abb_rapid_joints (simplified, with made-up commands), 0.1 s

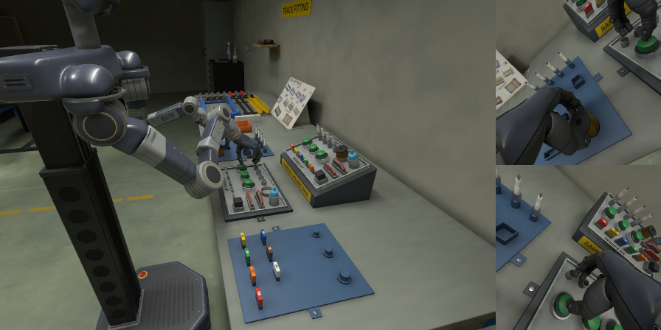R joints -10 48 -57 81 7 -92 64, 490 96 52, -1 1 -100, 100 0 -1, 40, tips 14 19 125, 24 74 125, 6 74 126, -10 40 66, -22 39 60. L joints 105 37 -99 123 32 -75 12, 391 293 43, 0 0 -100, -100 1 0, 37, tips 14 -19 124, 24 -72 125, 6 -72 125, -10 -42 56, -22 -42 51. Torso joints 600. Base. Camera 287 -843 544, 19 86 -47, 98 -22 -1
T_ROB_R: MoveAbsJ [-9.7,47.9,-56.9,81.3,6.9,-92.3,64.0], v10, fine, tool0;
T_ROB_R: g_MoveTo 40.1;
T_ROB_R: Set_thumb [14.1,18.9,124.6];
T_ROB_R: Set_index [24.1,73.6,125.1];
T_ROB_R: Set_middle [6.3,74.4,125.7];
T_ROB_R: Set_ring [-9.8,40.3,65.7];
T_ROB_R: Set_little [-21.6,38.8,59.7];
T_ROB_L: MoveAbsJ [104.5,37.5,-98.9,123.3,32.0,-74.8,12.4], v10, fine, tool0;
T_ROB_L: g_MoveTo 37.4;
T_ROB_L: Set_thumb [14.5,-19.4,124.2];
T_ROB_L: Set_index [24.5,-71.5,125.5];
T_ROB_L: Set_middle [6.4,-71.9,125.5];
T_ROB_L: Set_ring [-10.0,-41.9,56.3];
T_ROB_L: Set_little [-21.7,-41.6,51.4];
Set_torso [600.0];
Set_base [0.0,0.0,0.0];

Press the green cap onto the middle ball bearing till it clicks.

T_ROB_R: MoveAbsJ [-9.5,46.2,-58.6,80.4,4.8,-90.6,65.2], v150, fine, tool0;
T_ROB_R: g_MoveTo 38.6;
T_ROB_R: Set_thumb [18.1,20.9,125.7];
T_ROB_R: Set_index [24.0,73.7,125.1];
T_ROB_R: Set_middle [6.3,74.9,125.7];
T_ROB_R: Set_ring [-9.9,40.4,65.5];
T_ROB_R: Set_little [-21.4,38.9,59.7];
T_ROB_L: MoveAbsJ [103.8,37.5,-98.2,122.9,32.1,-74.9,12.4], v30, fine, tool0;
T_ROB_L: g_MoveTo 22.6;
T_ROB_L: Set_thumb [15.6,-36.5,120.3];
T_ROB_L: Set_index [23.4,-63.2,124.0];
T_ROB_L: Set_middle [6.1,-62.3,122.2];
T_ROB_L: Set_ring [-10.5,-41.5,56.8];
T_ROB_L: Set_little [-21.0,-40.8,52.0];
Set_torso [598.8];
